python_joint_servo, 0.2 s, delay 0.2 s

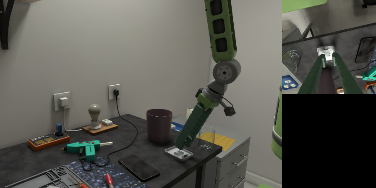R joints -35 54 139 21 -37 20, 464 190 67, 43 3 -90, 6 100 6, 25. Torso joints 93. Camera 16 879 441, 69 -69 -23, -71 -71 2
arm.servo_j([-0.609, 0.948, 2.419, 0.371, -0.646, 0.341])
arm.gripper.move(0.025)
torso.move(0.093)

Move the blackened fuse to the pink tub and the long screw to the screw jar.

arm.servo_j([-0.601, 1.024, 2.388, 0.338, -0.690, 0.360])
